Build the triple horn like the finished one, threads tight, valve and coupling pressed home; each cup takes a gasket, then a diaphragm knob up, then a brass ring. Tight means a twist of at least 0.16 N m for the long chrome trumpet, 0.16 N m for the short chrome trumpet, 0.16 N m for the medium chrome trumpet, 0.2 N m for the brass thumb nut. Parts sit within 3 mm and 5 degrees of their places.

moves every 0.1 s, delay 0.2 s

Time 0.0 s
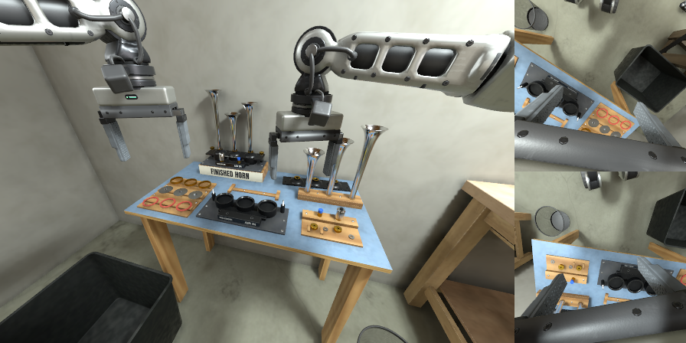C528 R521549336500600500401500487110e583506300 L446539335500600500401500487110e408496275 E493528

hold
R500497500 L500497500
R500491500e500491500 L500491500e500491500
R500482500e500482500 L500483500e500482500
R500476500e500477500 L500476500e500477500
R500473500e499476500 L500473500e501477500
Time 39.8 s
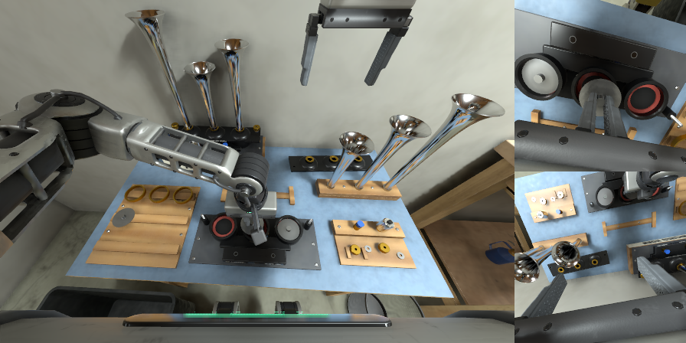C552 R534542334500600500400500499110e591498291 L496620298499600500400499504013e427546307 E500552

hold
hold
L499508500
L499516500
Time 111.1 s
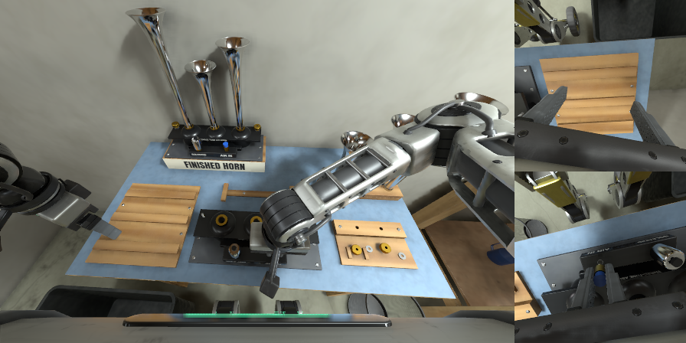C552 R509620279500600500400500504017e574549307 L407602288500600500406500533099e370542226 E500552

R501505501
R501511501
R501512500
R500509500
R499508500
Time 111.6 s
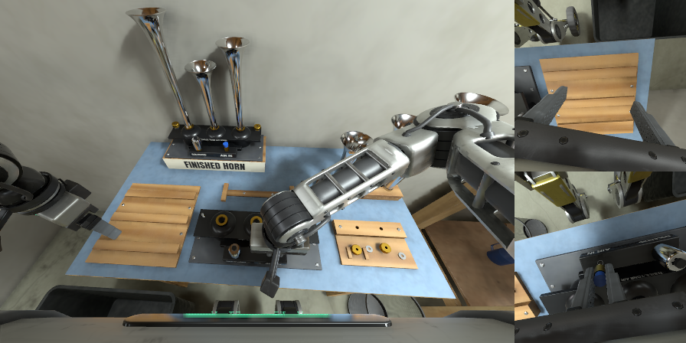C552 R509622280501600500400501504017e574550306 L407602288500600500406500533099e370542226 E500552

R500508500
hold
hold
hold
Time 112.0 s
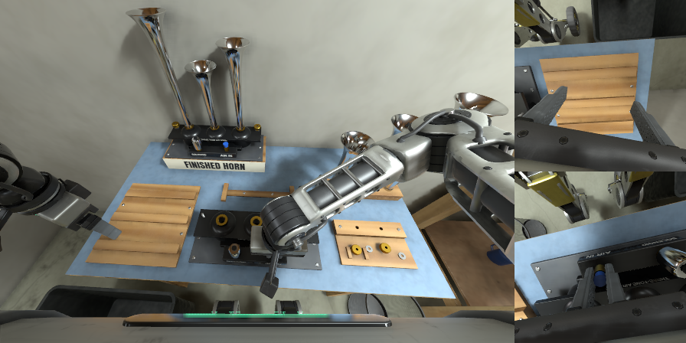C551 R509625280500600500400500504017e573552306 L407602288500600500406500533099e370542227 E500552

R501507501
R501511501
R501514501
R501516501
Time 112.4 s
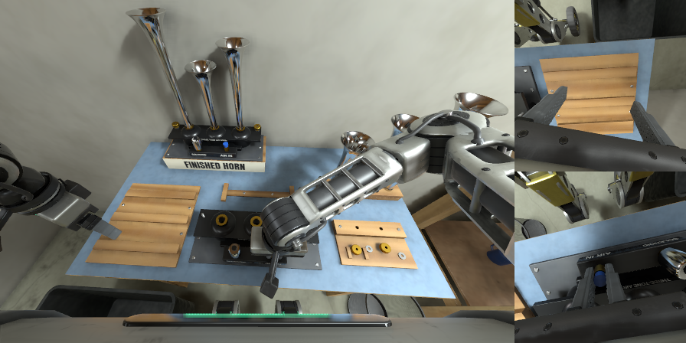C551 R509626280500600500400500504017e573552306 L407602288500600500406500533099e370542227 E500552

R501514501
hold
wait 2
R501507501
R501500501
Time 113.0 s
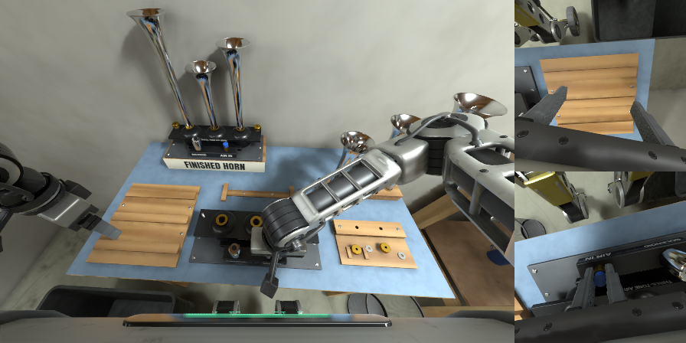C551 R509627280500600500400500504017e574553306 L407602288500600500406500533099e370542227 E500552

R501498501
hold
hold
hold
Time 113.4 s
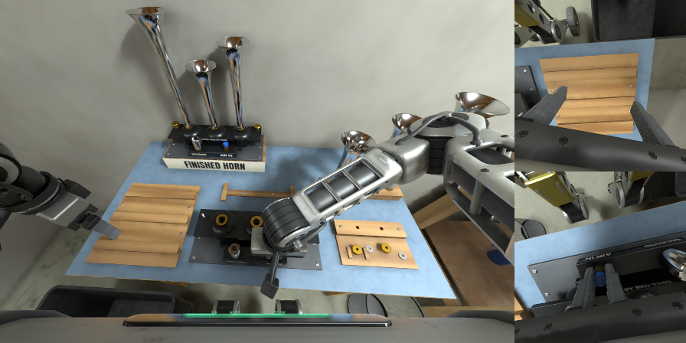C552 R509627279500600500400500504017e574553306 L407602288500600500406500533099e370542226 E500552

R500498501500501500515
hold
R501499500
hold
R500499500
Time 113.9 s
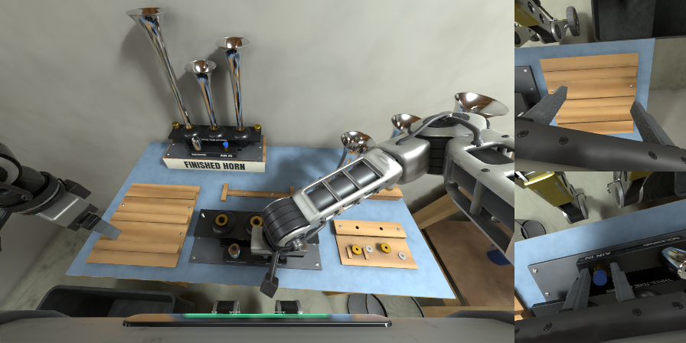C552 R509627280500600500400500505032e574553306 L407602288500600500406500533099e370542226 E500552

R500490500
R501478500e499484503
R506465502500503500500
R514458505500508500500
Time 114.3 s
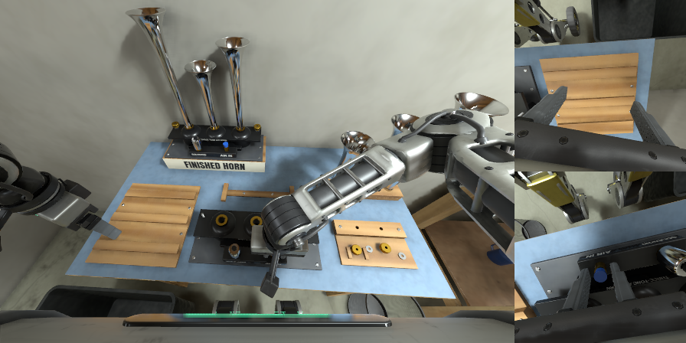C552 R509624280500600500400500505032e574552306 L407602288500600500406500533099e370542226 E500552

R532470510500517500500
R548487514500525500497
R557499515500530500500
R558503513500532499500
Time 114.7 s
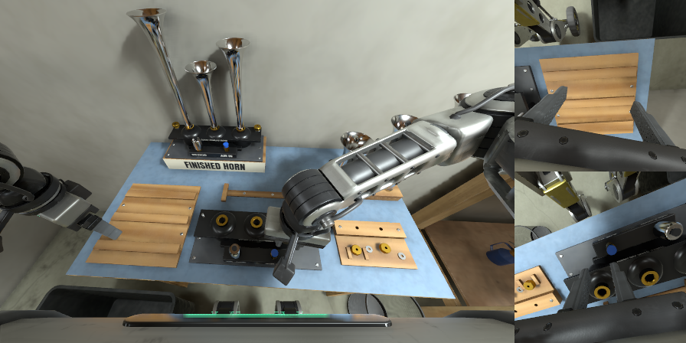C552 R519610283500600500402500522029e583542304 L407603288500600500406500533099e370542226 E500552

R558507510500532499500
R558510506500532499500
R558513501500532500500
R558515497500532500500
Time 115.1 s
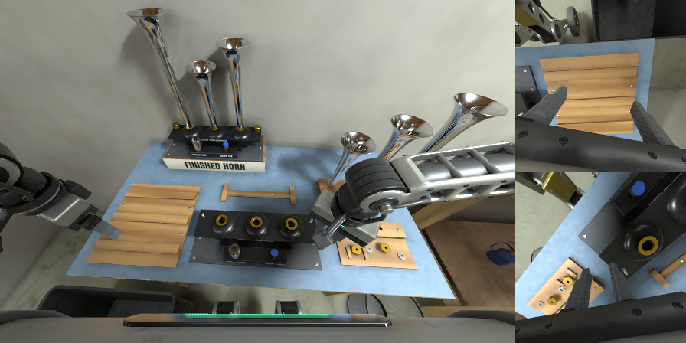C552 R543612288500600500423500563029e610540285 L407603288500600500406500533099e370542226 E500552

R556516494500531499500
R552515494500529499500
R542513495500523499500
R529509496500516500500
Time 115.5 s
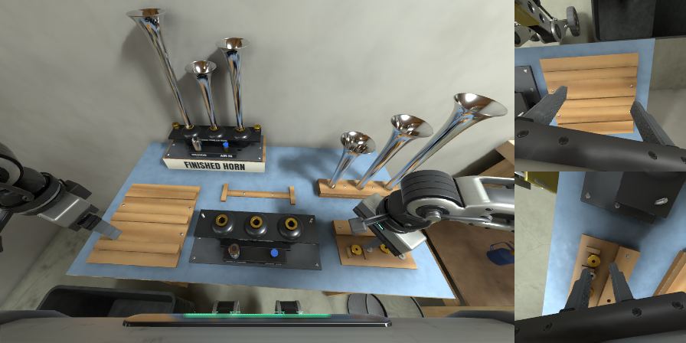C552 R567618287500600500459500591029e625538257 L407603288500600500406500533099e370542226 E500552

R515505498500508500500
hold
hold
hold
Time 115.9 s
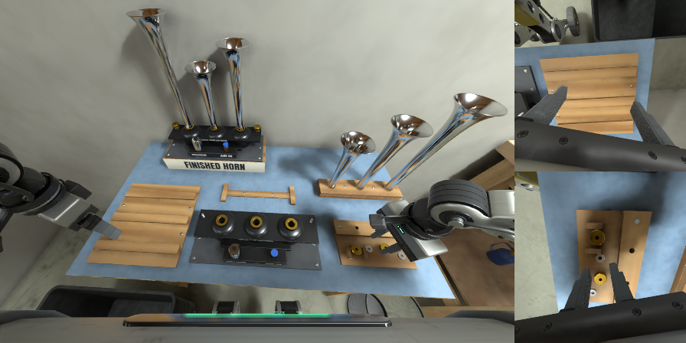C552 R578621285500600500478500598029e628536244 L407603288500600500406500533099e370542226 E500552

hold
R499512500
R499524500
R499529500
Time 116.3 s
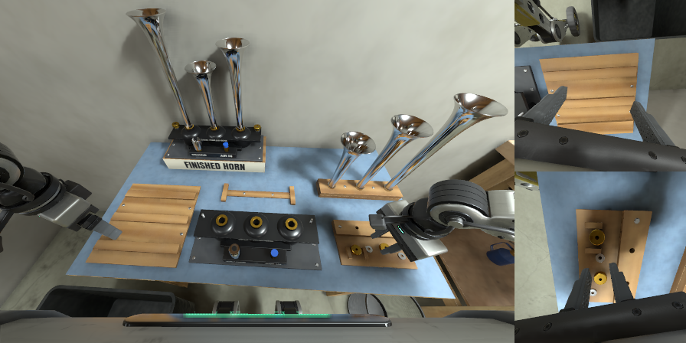C552 R578622286500600500478500598029e628537244 L407603288500600500406500533099e370542227 E500552

R499526500
R500516500
R500506500
hold
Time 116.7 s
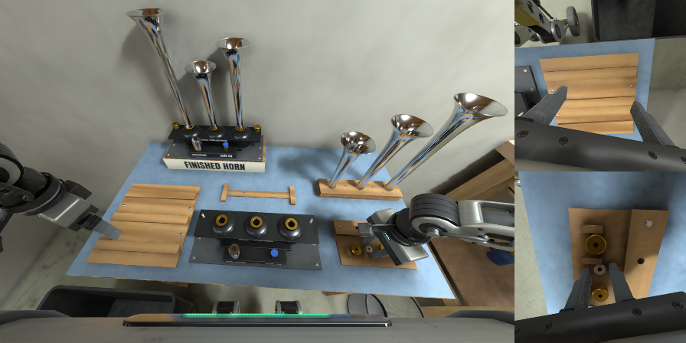C552 R577633285500600499478501598029e627540250 L407603288500600500406500533099e370542226 E500552

hold
R500500500500500500484
hold
hold
hold
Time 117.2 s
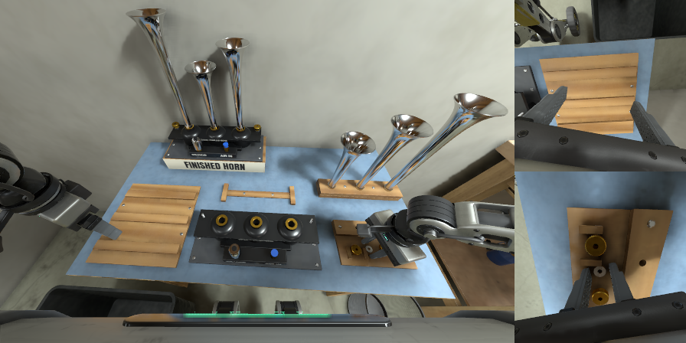C552 R577634285500600500478500598027e627540251 L407603288500600500406500533099e370542226 E500552

R500498500
R499489500500500500496
R494478501
R478473504e499496511
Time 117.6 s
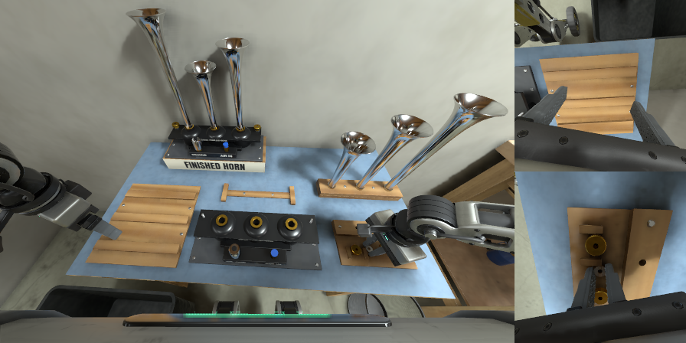C552 R577633285500600500478500598016e627540251 L407603288500600500406500533099e370542226 E500552

R460474506e492500535
R448476509
R443479510
R442481510
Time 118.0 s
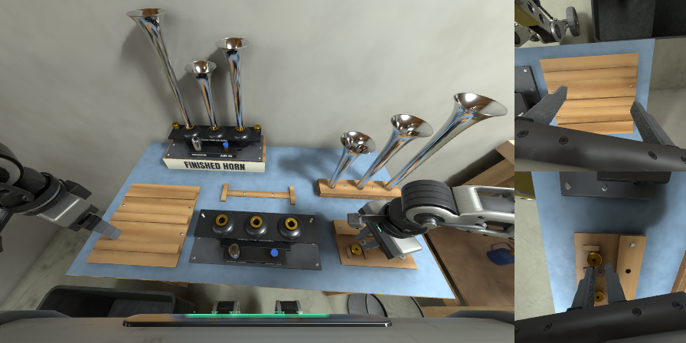C552 R565622287500600500478500598016e626539256 L407603288500600500406500533099e370542226 E500552

R442482509
R441484509
R440487510e447501554
R439490510
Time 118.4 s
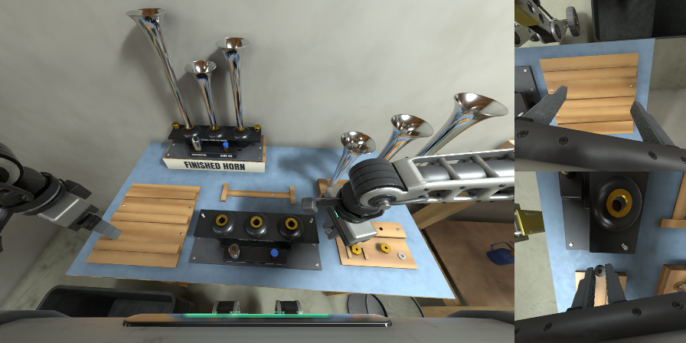C552 R541614291501600500478500598016e613541282 L407602288500600500406500533099e370542226 E500552

R439492510
R439495510
R439497510
R438499510
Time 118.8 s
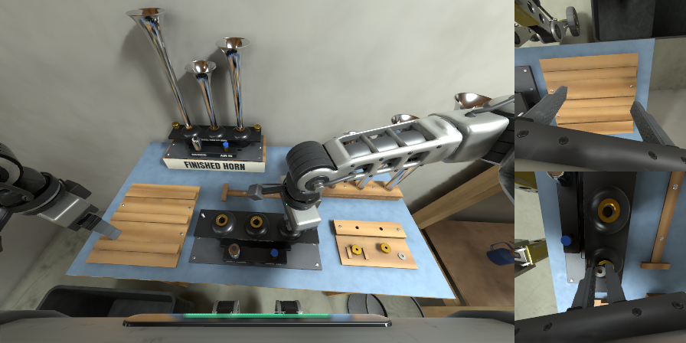C552 R515610295501600500478501598016e589543302 L407602288500600500406500533099e370542226 E500552

R438501510501500500500
R439502510
R440503510
R441505511
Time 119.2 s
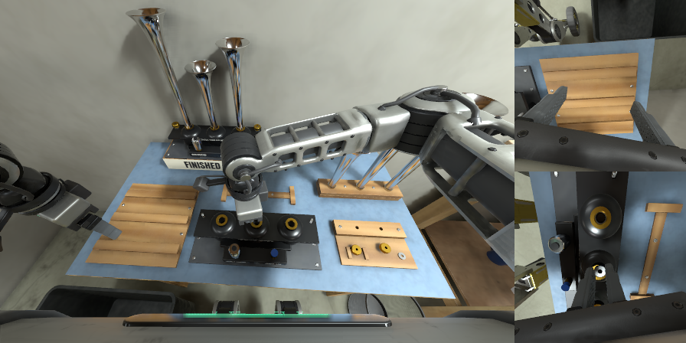C552 R489610299501600500478501598016e563545309 L407602288500600500406500533099e370542226 E500552

R444506510
R455505508
R469504506
R484502504
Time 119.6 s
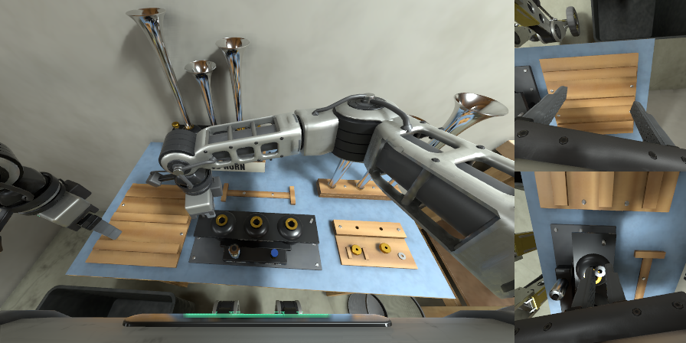C552 R465611303501600499479501598016e538547308 L407602288500600500406500533099e370542226 E500552

R495501502
hold
hold
hold
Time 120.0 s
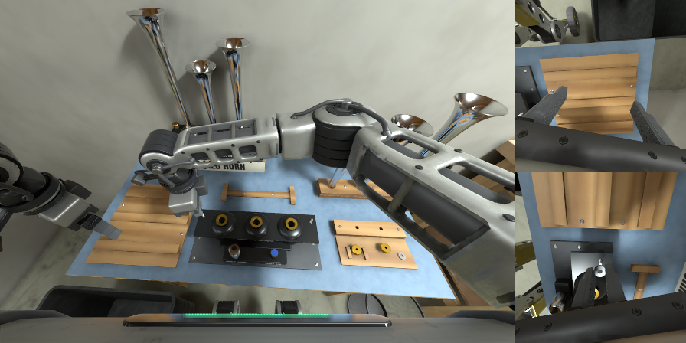C552 R459612304501600500478500598016e530548305 L407602288500600500406500533099e370542226 E500552

hold
R501510501
R502519501
R501519501
R501514500
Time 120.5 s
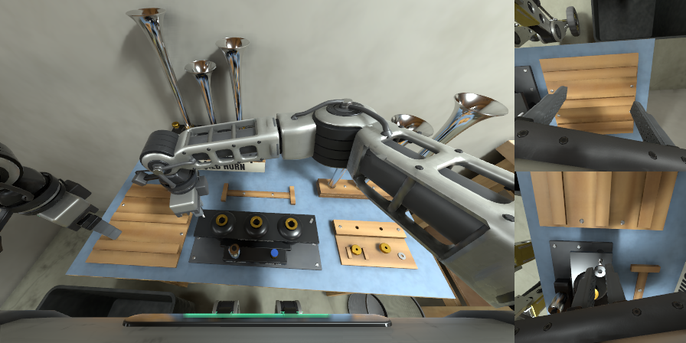C552 R459614304501600500478500598016e530549305 L407602288500600500406500533099e370542226 E500552

R500513500500500501500
R500514501
R500509500
hold
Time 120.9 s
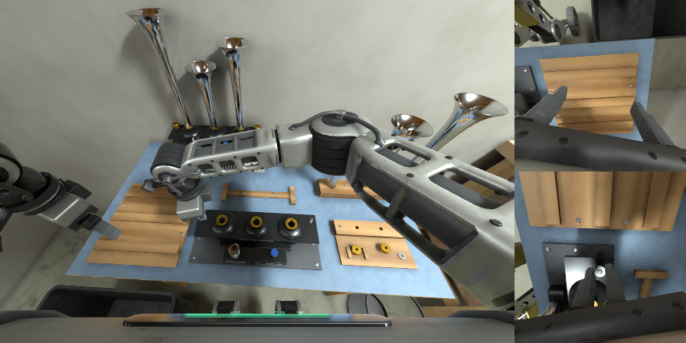C552 R459621304500600500478500598016e530552304 L407602288500600500406500533099e370542226 E500552

hold
R500500500500500500510
R500500500500500500509
R500498500
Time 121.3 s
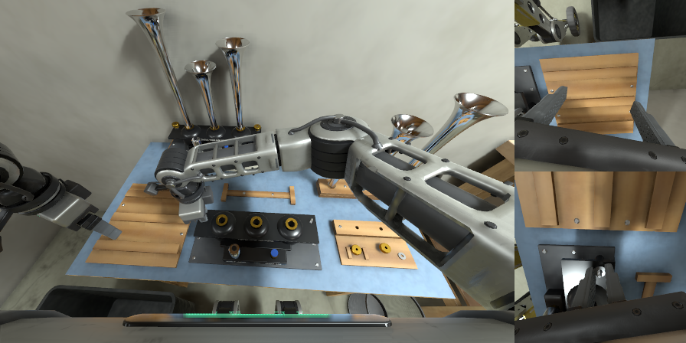C552 R459623304500600500478500598016e530553304 L407602288500600500406500533099e370542226 E500552

R500488500
R503476500
R519471497500496500500
R538473494500492500500
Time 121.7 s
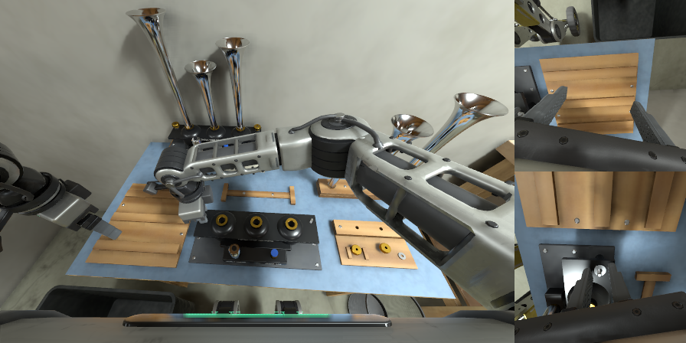C552 R459621304500600500478500598025e530552304 L407602288500600500406500533099e370542226 E500552

R554483491500489500500
R562491489500487499500
R565496488499486499500
R565497488499486499500
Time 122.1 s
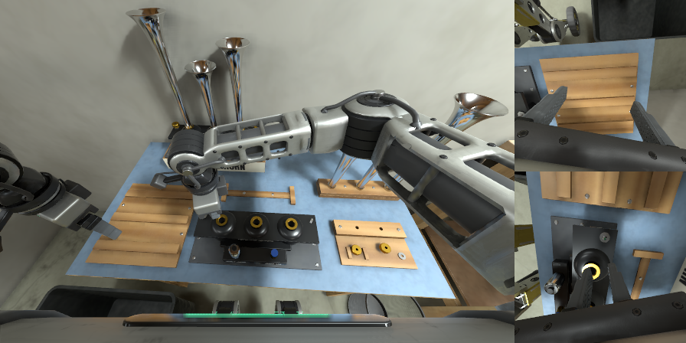C552 R473611302499600501469499595025e545546309 L407602288500600500406500533099e370542226 E500552

R566499489499486499500
R566500489500486499503
R566502488500486500500
R566504488499485500500
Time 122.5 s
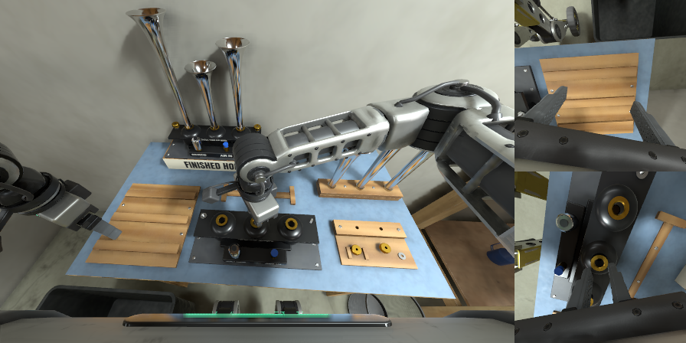C552 R500609298500600501450499587025e571543308 L407602288500600500406500533099e370542226 E500552

R566505488499485499500
R565506488500486499500
R564508488500486499500
R564509489499486499500e552491436
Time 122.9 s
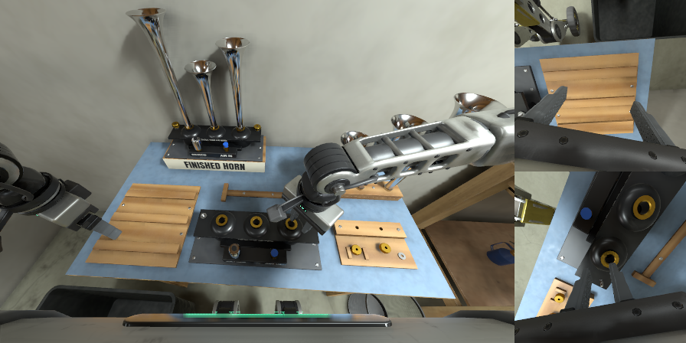C552 R528610293499600500433499574028e599540296 L407602288500600500406500533099e370542226 E500552

R565509489499486499500e543491429
R564510489500486500500
R564511488500485500500
R564511488500486499500
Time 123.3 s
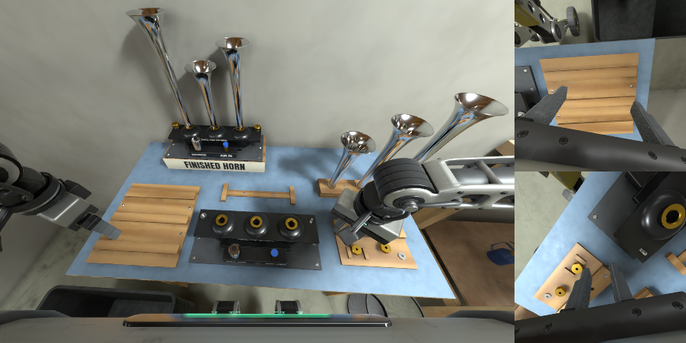C552 R555613289500600500419500559028e621537269 L407602288500600500406500533099e370542226 E500552

R563511489500486499500
R560512490500486499500
R549510492500489499500
R534507494500492500500
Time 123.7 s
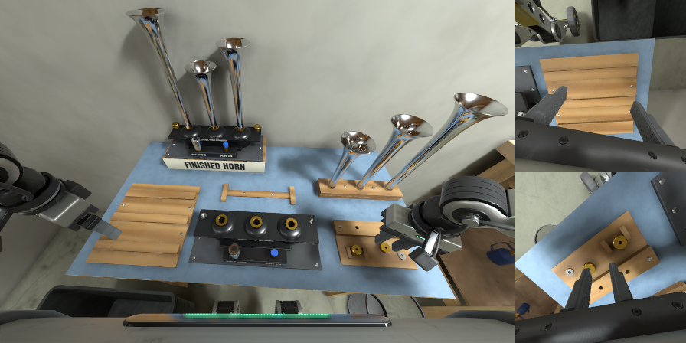C552 R582618284500600500409500542028e629535236 L407602288500600500406500533099e370542226 E500552

R518503497500495500500
R506501499
hold
hold
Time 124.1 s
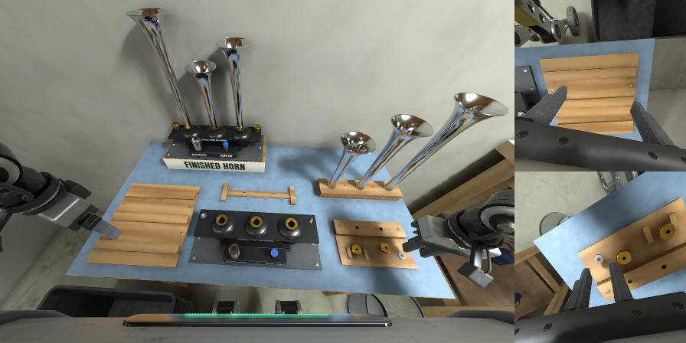C552 R598621281499600500405499530028e628534224 L407602288500600500406500533099e370542226 E500552

hold
R500512499
R500524499
R500529499
R499526499
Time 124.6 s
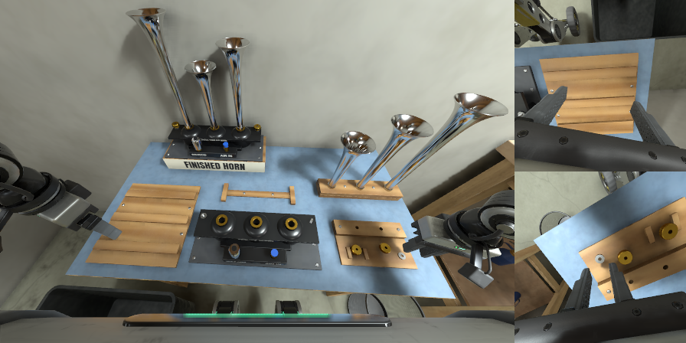C551 R598623281500600500405500530028e628534225 L407602288500600500406500533099e370542227 E500552

R499516499
R500506500
hold
hold
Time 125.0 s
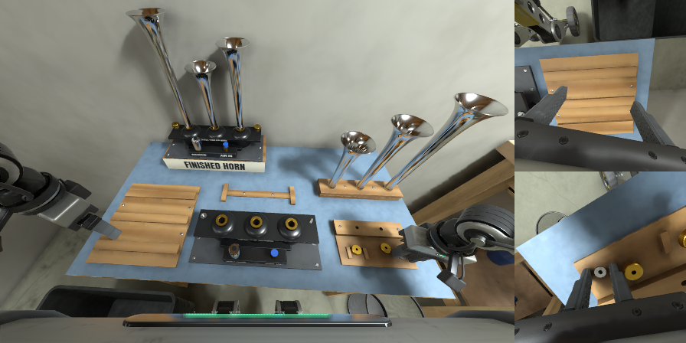C552 R598634281500600500405500530028e629535232 L407602288500600500406500533099e370542226 E500552

R500499500500500500485
hold
hold
hold
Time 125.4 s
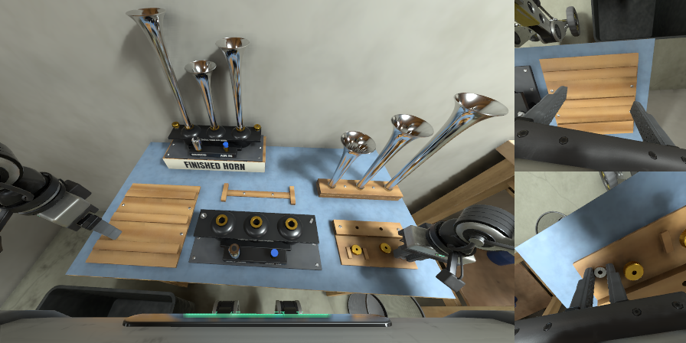C552 R598634281500600500405500530016e629535232 L407602288500600500406500533099e370542226 E500552

R500499500
R498490501500500500496
R493481502
R478479508
R461482514
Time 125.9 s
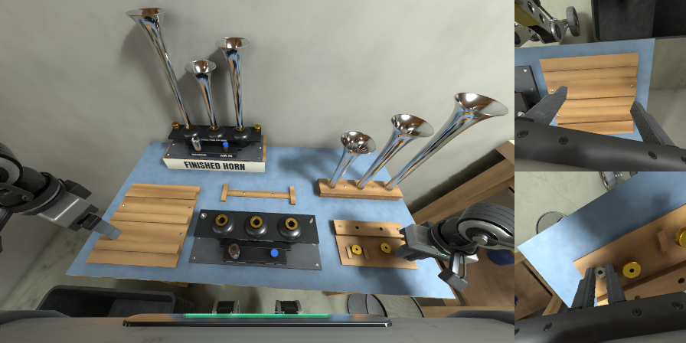C552 R597631281500600500405500530016e629535231 L407602288500600500406500533099e370542226 E500552

R450484517
R447485518
R446486518
R446487518e484504564
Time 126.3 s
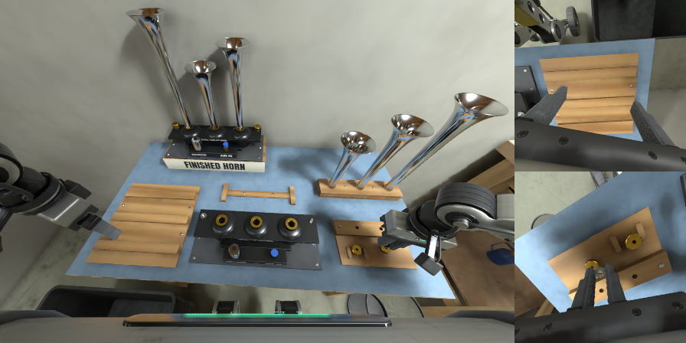C552 R580623287500600500405500530016e629536240 L407602288500600500406500533099e370542226 E500552

R445487518
R446487518
R447488517
R451489516
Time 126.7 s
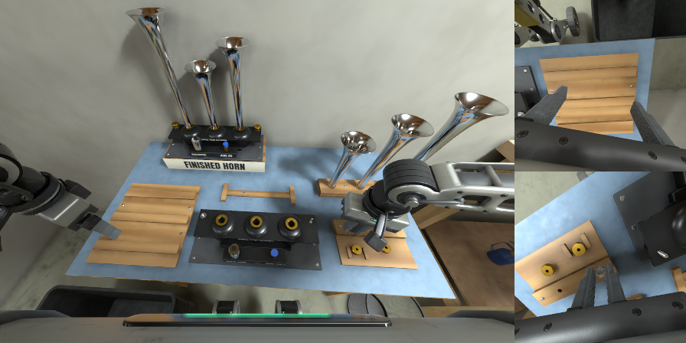C552 R557617294500600500405500530016e622538267 L407602288500600500406500533099e370542226 E500552

R461491513
R472493510
R485496505
hold
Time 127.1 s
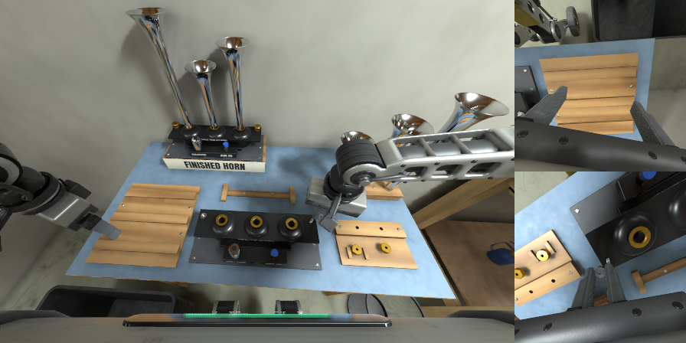C552 R539613300500600500405500530016e608539287 L407602288500600500406500533099e370542226 E500552

hold
hold
hold
R501510500
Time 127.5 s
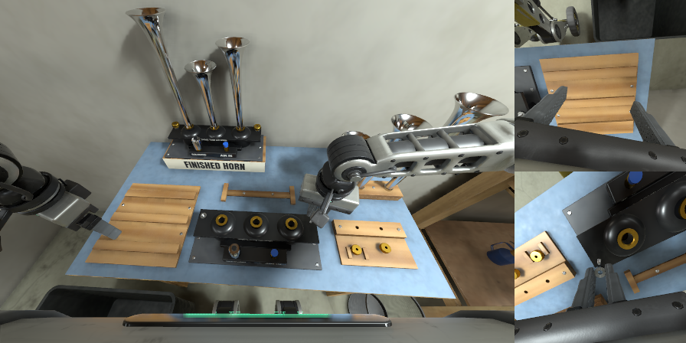C552 R536612301500600500405500530016e605539290 L407602288500600500406500533099e370542226 E500552

R502519499e498505501
R502520499e497507501
R501515500
R500514500
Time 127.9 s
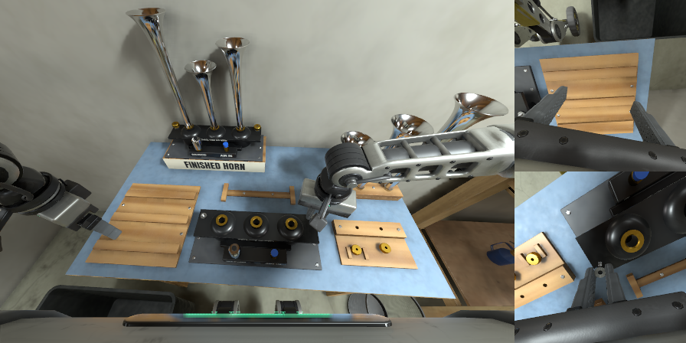C552 R537617301500600500405500530016e605541291 L407602288500600500406500533099e370542226 E500552

R500514500
R500510500
hold
hold
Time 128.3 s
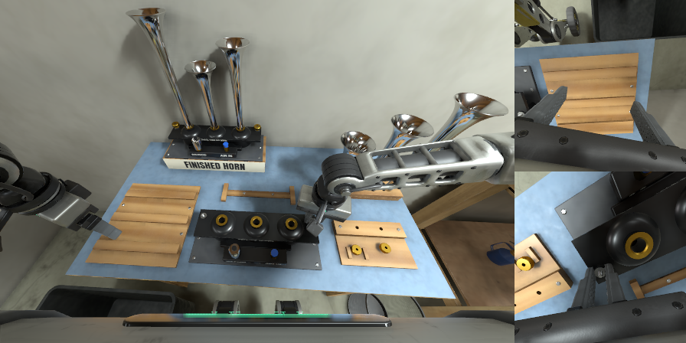C552 R536623301500600500405500530016e604544291 L407602288500600500406500533099e370542226 E500552

R501501501500500500510
R501501501500500500509
hold
R500501500
